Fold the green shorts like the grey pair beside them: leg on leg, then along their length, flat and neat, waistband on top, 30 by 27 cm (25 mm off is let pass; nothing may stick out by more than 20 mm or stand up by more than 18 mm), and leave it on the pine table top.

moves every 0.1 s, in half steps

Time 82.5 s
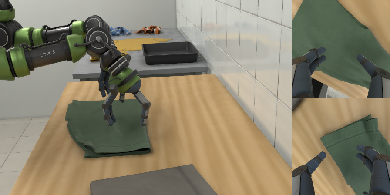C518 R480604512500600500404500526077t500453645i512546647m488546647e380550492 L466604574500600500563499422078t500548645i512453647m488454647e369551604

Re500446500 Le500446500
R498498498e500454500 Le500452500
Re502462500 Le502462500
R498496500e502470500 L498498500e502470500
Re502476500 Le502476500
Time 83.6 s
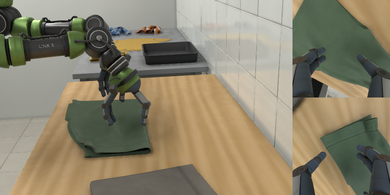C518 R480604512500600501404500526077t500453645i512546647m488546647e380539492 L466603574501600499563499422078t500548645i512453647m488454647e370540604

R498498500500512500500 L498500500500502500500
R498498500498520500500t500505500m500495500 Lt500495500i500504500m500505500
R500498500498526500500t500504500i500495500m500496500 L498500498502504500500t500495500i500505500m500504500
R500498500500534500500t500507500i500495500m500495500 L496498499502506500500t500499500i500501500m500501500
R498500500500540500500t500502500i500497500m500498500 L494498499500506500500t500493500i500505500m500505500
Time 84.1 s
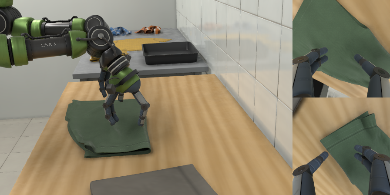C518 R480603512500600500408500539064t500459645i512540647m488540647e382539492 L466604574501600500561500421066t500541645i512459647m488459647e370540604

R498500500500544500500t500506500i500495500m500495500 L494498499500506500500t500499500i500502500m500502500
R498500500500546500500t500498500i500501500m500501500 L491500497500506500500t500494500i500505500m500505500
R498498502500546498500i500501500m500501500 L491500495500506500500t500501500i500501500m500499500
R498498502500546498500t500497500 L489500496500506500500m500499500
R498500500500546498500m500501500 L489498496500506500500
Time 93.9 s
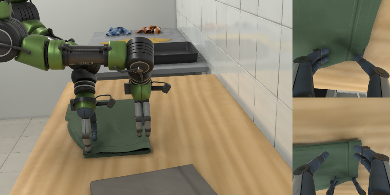C518 R491610515500600500506500400062t500460645i512539647m488539647e407539496 L452619512500600501505501400062t500540645i512462647m488461647e390536585

L498504500
hold
hold
L498502502
L498504502
hold
hold
Lt500500501
Li500499500
L498504502i500499499
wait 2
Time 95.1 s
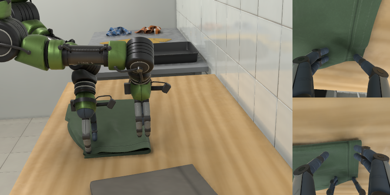C518 R491610515500600500506500400062t500460645i512539647m488539647e407539496 L452620512500600500505500400062t500540646i512461646m488461647e390536585

L500496502
L501492504
L503486506502498500500i500500501
L503480506
L505474505t500500499
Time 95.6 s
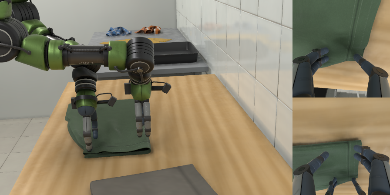C518 R491610515500600500506500400062t500460645i512539647m488539647e407539496 L452618513500600501506501400063t500540646i512460647m488461647e390536585

L505474505
L505476503
L503478504
hold
hold
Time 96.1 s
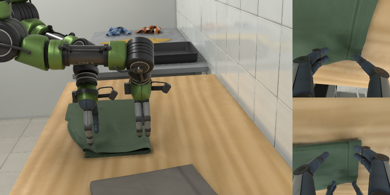C518 R491610515500600500506500400062t500460645i512539647m488539647e407539496 L453614513500600501506501400063t500540645i512461647m488461647e389536586

hold
hold
R496506501 L498502500498500500500
R496512501 L498506500
R496520501 L500512502
R496524501498500498500 L500514502498500500500
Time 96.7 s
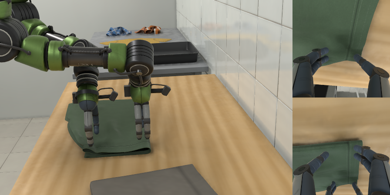C518 R491612515499600500506500400062t500460645i512539647m488539647e407539496 L453615514500600501506501400063t500540645i512461647m488461647e390536586

R494528501 L500516502
R494530503 L498516502
R494526503 L498516502
R494522503 L498514502498500500500
R496514501
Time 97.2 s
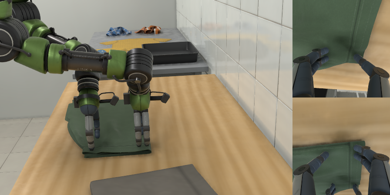C518 R490618515500600499506499400062t500460645i512539647m488539647e407539496 L454618514499600500506500400063t500540645i512461647m488461647e391536585

hold
hold
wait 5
R498502502 L498502500
R498504502 L498506500
R498506502 L498508500
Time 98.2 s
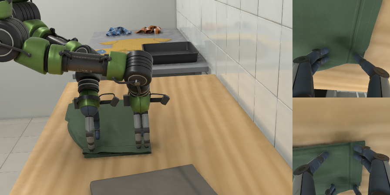C518 R490619515500600499506499400062t500460645i512539647m488539647e407539496 L454619514499600499506499400063t500540645i512461647m488461647e391536585

R498506500 L498508502
R498506500 L498508502
R498506500
hold
hold
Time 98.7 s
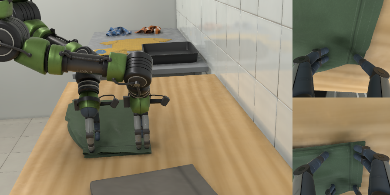C518 R490620515500600499506499400062t500460645i512539647m488539647e408539496 L454620514500600499506499400063t500540645i512461647m488461646e391536585

L498506500t500500501
R498504500 Li500500499
R498504500500500500500
L498504502
Li500501500
R498504500
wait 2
Li500502501
R498504500500500500500 L498506502500500500500
R498506500
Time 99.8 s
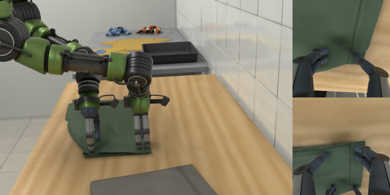C518 R490620515500600498506498400062t500460645i512539647m488539646e408539496 L454620514499600499506499400063t500540646i512460647m488461646e391536585

R498506500498500498500 L498506502498500498500
R498504500t500500501
hold
L498504502
R498506500 Lm500500501
L498506502
Rt500499500 Li500502500
Lt500500499
Rm500499501
Ri500499500
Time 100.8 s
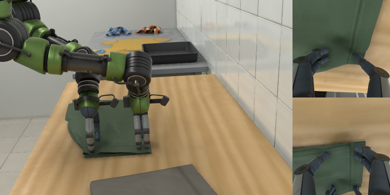C518 R490620515501600497506497400062t500460646i512539647m488539647e408539496 L454620514500600498506498400063t500540645i512461647m488461647e391536585

Rt500499500
Rt500500499 Li500503500m500501500
Rt500505500i500495500m500495500 L498506502498500500500t500495501i500506500m500505500
R499506504 L497506507i500505500
R497506507t500505500 L497506509i500505500m500505500
R497506509t500505500i500495500m500495500 L498506511t500495500i500505500m500505500
R495506509t500505500i500495500m500495500 L498506511t500495500i500505500m500505500
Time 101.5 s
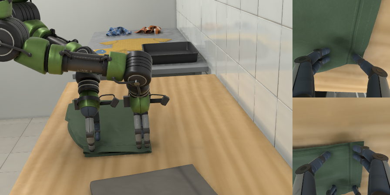C518 R490620516501600497506497400055t500465645i512536647m488537647e408539496 L454620514500600498506498400056t500537646i512464647m488465647e391536586

R495504509t500505500i500495500m500495500 L496506511t500495500i500505500m500505500
R495506509t500505500i500495500m500495500 L496506511t500495500i500505500m500505500
R497506509t500505500i500495500m500495500 L496506513t500495500i500505500m500505500
R498506511t500505500i500495500m500495500 L496506513t500495500i500505500m500505500
R498506511t500505500i500495500m500495500 L498506512t500494500i500505500m500505500
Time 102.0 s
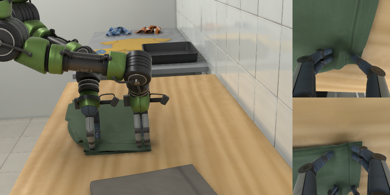C518 R490620518501600497506497400045t500471645i512532647m488533647e408539497 L454620516500600497506497400045t500532646i512470646m488470647e390536587

R496506511t500505500i500495500m500495500 L498506511t500494500i500505500m500505500
R495506509t500505500i500495500m500495500 L496506511t500494499i500505500m500505500
R495506509t500505500i500495500m500495500 L496506513t500494499i500505500m500505500
R497506509t500505500i500495500m500495500 L496508513t500494500m500505500
R498506511t500505500i500495500m500495500 L496506513i500504500m500505500
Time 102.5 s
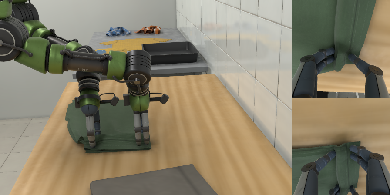C518 R490620520501600497506497400034t500478645i512528647m488529647e408539497 L454620518500600497506497400033t500526645i512476646m488477646e389537588

R496506511t500505500i500495500m500495500 L496506513t500495500i500504500m500505500
R496506511t500505500i500495500m500495500 L496508513t500494500i500504500m500505500
R495506509t500505500i500495500m500495500 L496508513i500504500m500505500
R497506509t500505500i500495500m500495500 L496508513t500500499i500504500m500505500
R497506509t500505500i500495500m500495500 L496508513i500504500m500505500
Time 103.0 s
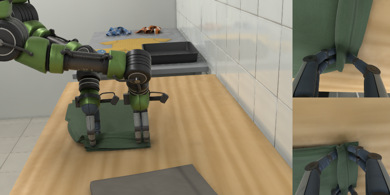C518 R490620521501600497506497400023t500484646i512524647m488525647e408539497 L454620519500600497506497400024t500523646i512481646m488482646e388537589

R497506509t500505500i500495500m500495500 L496506513i500504500m500505500
Rt500505500i500494500m500495500 Li500504500m500505500
Rt500505500m500499500 L497506507t500501500m500504500
Rt500506500i500494500 L497508505i500503501m500505500
Rt500506500i500494500 L496508503i500503501m500505500
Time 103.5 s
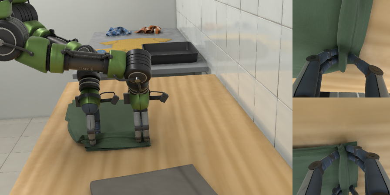C518 R490620522501600497506497400015t500490646i512521647m488524647e408539497 L453620521500600497506497400022t500527645i512487646m488488647e388537590

R496506501t500507499i500498499 Lt500501500i500504500m500505500
Rt500506497i500494498m500495499 Li500505500m500505500
Rt500512494i500488496m500489497 Li500505500m500506500
Rt500516491i500483495m500485496 Lt500501500
Li500505500m500506500
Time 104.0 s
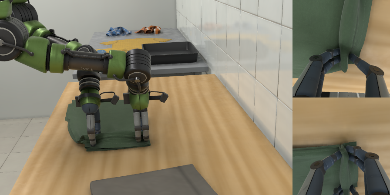C518 R490620522501600497506497400007t500496644i512519647m488520646e408539497 L453620521500600497506497400019t500528645i512491647m488493647e388537590

Li500505500m500506500
Li500505500m500501500
Lt500501501i500505500
Li500506499m500499499
Lt500497499i500504498m500505498
Lt500490497i500508496m500510496
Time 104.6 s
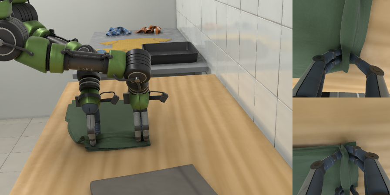C518 R490620522501600497506497400006t500496644i512518647m488520646e408539497 L454620521500600497506497400015t500528645i512496647m488496646e387537590

Lt500485495i500511494m500514494
Lt500485496i500511495
Li500509496
Lt500489497i500509496m500510496
hold
Lt500489497
Li500509496m500510495
hold
Lt500488497
hold
hold
Li500510496
Lm500511495
hold
Li500510495
hold
Lt500487496
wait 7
R498502500 L496500503
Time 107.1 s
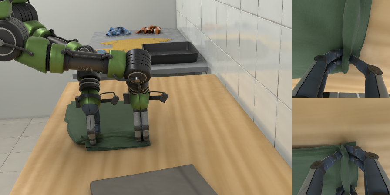C518 R490620522501600497506497400006t500496644i512518647m488520646e408539497 L453620521500600497506497400005t500522644i512500645m488501646e388537590

R498496502 L496496503
R496490503500500502500 L497488505i500510495
R497482505 L497482505
R497476507 L497476507
R497472509 L495472509
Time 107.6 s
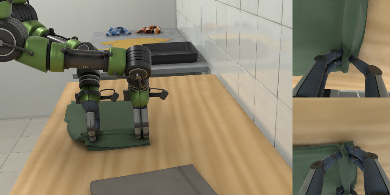C518 R489617523500600497506497400005t500496644i512517647m488519646e407539497 L453617522500600497506497400004t500522644i512500645m488502646e386538591

R498470511 L496470511
R498470512 L496468513498500500500
R498470514498500500500 L498468514
R499468516 L499468516
R499470518 L497470519498500500500
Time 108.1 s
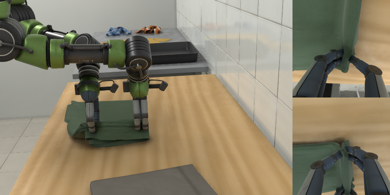C518 R489611525500600496506496400005t500496644i512517647m488519646e406539498 L453611524500600496506496400004t500522644i512500645m488502646e384538593

R497470519 L497470521
R497474519498500500500 L497474519
R496478515 L497478517
R498484511 L498484511
L499490506
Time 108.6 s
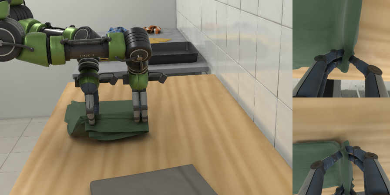C518 R489607528500600495506495400005t500496644i512517647m488519646e406539498 L453607527500600496506496400004t500522644i512500645m488502646e381539596

L498496502
hold
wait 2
L498498500498500498500
R498494502 L498494502
R499488506 L497486507
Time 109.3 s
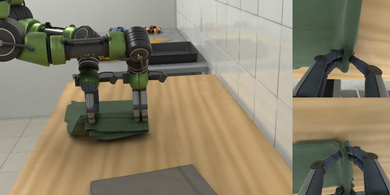C518 R489606529500600495505495400005t500496644i512517647m488519646e406539498 L453606528500600495506495400004t500522644i512500645m488502646e381539596

R498480511498500500500 L498478512
R498472514 L497472517498502500500
R499466518498500498500 L497468521496502499500
R498462523498500498500 L496464523
R498462525496500499500 L498462527496500499500
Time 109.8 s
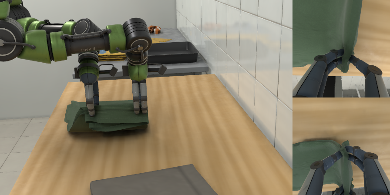C518 R489601532500600494505494400005t500496644i512517647m488519646e406539498 L453600531501600493505493400004t500522644i512500645m488502646e379539598

R498460527 L496458529
R498458529496500499500 L497458531496500499500
R497458533 L495458533496500501500
R497458535496500499500 L495460535496500499500
R496460537 L496460537496500501500
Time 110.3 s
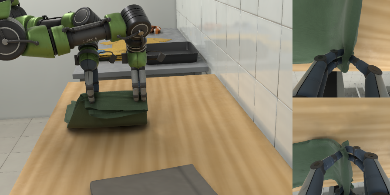C518 R489593538501600491505491401005t500496644i512517647m488519646e406539500 L453592538501600490505490401004t500522644i512500645m488502646e375540601

R498462537496500499500 L496462539496500499500
R498464539496500501500 L498462539494500499500
R498466537494500501500 L496466539
R496470537 L496470537496500501500
R497472535496500499500 L495472533496500501500
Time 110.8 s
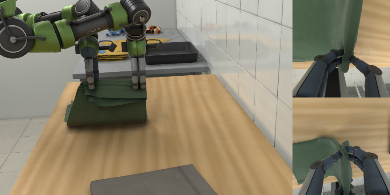C518 R489586545501599488505487401005t500496644i512518647m488519646e409538502 L452585545501599487505487401004t500522644i512500645m488502646e371540603

R497476531 L497476529
R496482523 L496482523
L496490515
R497494507
hold
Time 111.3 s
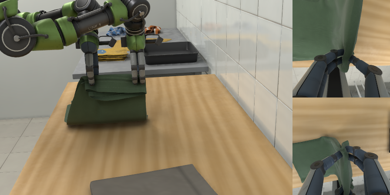C518 R488583549501599487505487401005t500496644i512518647m488519646e411538504 L452583549501599486505486401004t500522644i512500645m488502646e370540604

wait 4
L498498498
hold
hold
B501504500
B503515500
R498498502498500500500 B505530500
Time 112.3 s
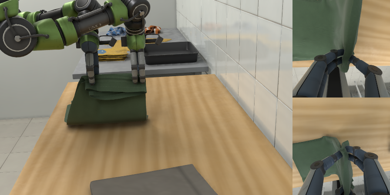C518 R488583552501599487505487401005t500496644i512518647m488519646e411538506 L452583551501599487505487401004t500522644i512500645m488502646e370540606

B507543500
B509551500
R498498511 B510552500
B509548500
B507538500
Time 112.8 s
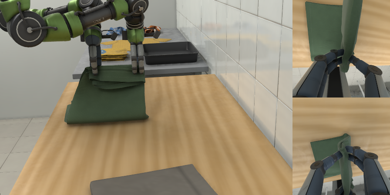C518 R487583582501599485505485401005t500496644i512518647m488519646e410538533 L451583582501599485505485401004t500522644i512500645m488502646e369540633

L498498486500500500500 B504524500
hold
hold
hold
hold
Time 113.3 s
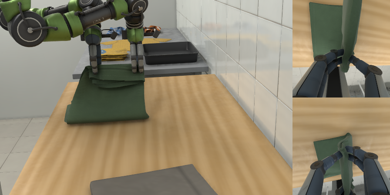C518 R487583583501599486505486401005t500496644i512518647m488519646e409538539 L451583582501599486505486401004t500522644i512500645m488502646e369540639

L499500508
hold
hold
hold
hold
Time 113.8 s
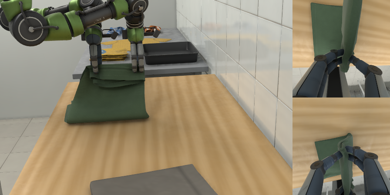C518 R487583585501599486505486401005t500496644i512518647m488519646e410538539 L451583584501599485505485401004t500522644i512500645m488502646e369540639

hold
hold
hold
R498500502 L498500502
R497504509 L497504509
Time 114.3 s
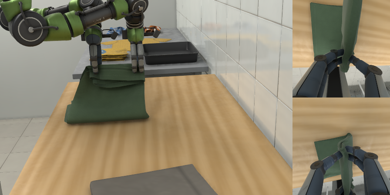C518 R487583584501599486505486401005t500496644i512518647m488519646e410538539 L451583584501599485505485401004t500522644i512500645m488502646e369540639

R496510515498500500500 L496510515498500500500
R497514521 L496516523
R496518527496500499500 L496520527498500498500
R497522531 L497524531496500499500
R495526533496500499500 L495528533
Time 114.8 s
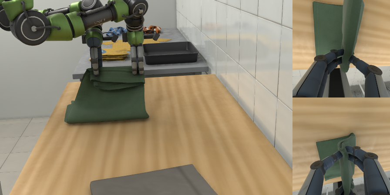C518 R487587589501599484505484401005t500496644i512518647m488519646e411538540 L451587589501599483505483402004t500522644i512501645m488502646e366540639

R495530533496500499500 L496532537496500501500
R495532535496500499500 L496534537496500499500
R498534537496500499500 L496536537496500499500
R498536537496500499500 L496538539496500499500
R496540539496500499500 L496540539496500499500
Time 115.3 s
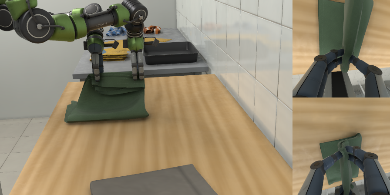C518 R487594596502598480505480402005t500496644i512518647m488519646e413537544 L450594596502598480505480402004t500522644i512501645m488502646e364540640

R494542539496500499500 L494542539496500499500
R496544537494500499500 L494544537494500499500
R495542535 L495544535
R495542533496500501500 L495542533496500501500
R497540533496500499500 L497540531496500501500
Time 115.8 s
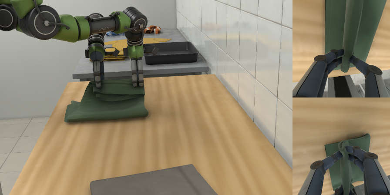C518 R486603604502597477505477403005t500496644i512518647m488519646e416535548 L450603604502597477505477403004t500522644i512501645m488502646e362540639

R496538529 L496538529496500499500
R498534527496500499500 L496536529496500499500
R498532525 L496534525
R498530523 L496532523496500501500
R497526519498500500500 L497530521
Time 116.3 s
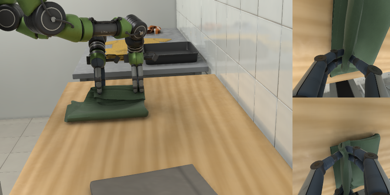C518 R486610609502597474505474403005t500496644i512518647m488519646e419533553 L449610609502597474505474404004t500522644i512501645m488502646e363540639

R497522517 L497526519
R496520515498498500500 L496522515498500498500
R498516512 L498518511
R499510508498500498500
L499506504
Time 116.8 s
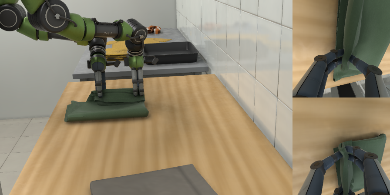C518 R485614612502596473505473404005t500496644i512518647m488519646e422532556 L449614612502596473505473404004t500522644i512501645m488502646e364540638

R498502500
hold
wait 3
R500500500
R500500502502498502500 L498500500
R501500504 L498502502502500502500
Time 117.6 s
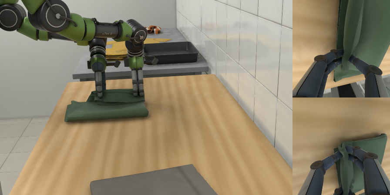C518 R485614612502596473505473404005t500496644i512518647m488519646e422532556 L449615612502596473505473404004t500522644i512501645m488502646e365540639

R501500506 L499504504
R501502506502500500500 L501502504
L501502504
R500500502502500500500
hold
hold
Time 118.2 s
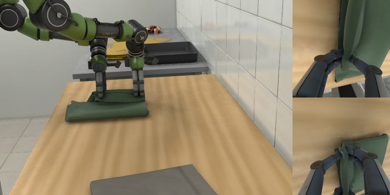C518 R486615613502597474506474404005t500496644i512518647m488519646e423531557 L450615613502596474505474404004t500522644i512501645m488502646e366540639

R498500500
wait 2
Rt500506497i500491497m500493498 L498500498t500492498i500504498m500504497
Rt500481504i500512501m500512502 Lt500510503i500478505m500478505
Rt500454505i500533502m500534502 Lt500532503i500455505m500448504
Rt500449502i500538501m500537501 Lt500538501i500443501m500443501
Rt500460499i500534498m500532498 Lt500532499m500456497
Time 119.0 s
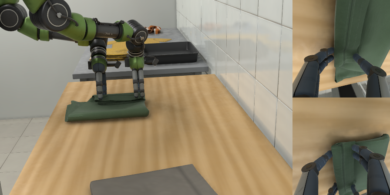C518 R486615613502597474506474404065t500461649i512542650m488544649e423531557 L450616613502596474505474404065t500546647i512465651m488463651e365540639

Rt500477496 Lt500516498i500474495m500476495
Lm500489497
hold
Rm500501500 Li500498500
hold
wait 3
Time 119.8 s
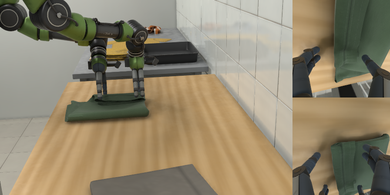C518 R486615613502597474506474404106t500438645i512561646m488561646e423531557 L450616613502596474505474404106t500562645i512439647m488439647e365540639

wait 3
R497500492506500501500 L499500492506498499500
R496500486512500500500 L499500484512498500500
R495502481516500501500 L499502478518500501500
R493502479520500501500 L500502474522500500500
R491506481523500502500 L500504478525500502500
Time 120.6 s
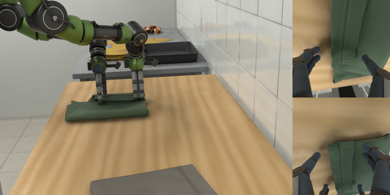C518 R485615611501598482506482402106t500438645i512561646m488561646e420533553 L450616610501598482506482402106t500562645i512439647m488439647e365540639

R494506485525502502500 L499504482525500502500
R493506491523500502500 L500504488522500500500
R495504493522500500500 L499504492520500501500
R495502497518500501500 L499504494518500501500
R496502499516500499500 L500504498516500499500
